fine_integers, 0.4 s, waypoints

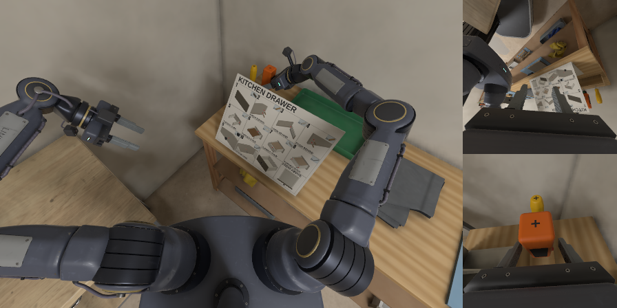R 742 -161 154, 48 54 -69, 75 -66 0, 75. L 371 281 264, -1 -69 -72, 100 -1 -1, 50. Base. Head 0 60. Camera 40 1 746, 50 0 -87, 0 -100 0
74246,-16089,15366,-23928,-10755,-10232,7470,37142,28137,26425,17818,17735,-7255,5043,0,0,0,24,10448

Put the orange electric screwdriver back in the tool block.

69106,-21885,22683,-23930,-10754,-10225,7470,37136,28140,26438,17819,17739,-7259,5042,-6,-6,3,31,10445
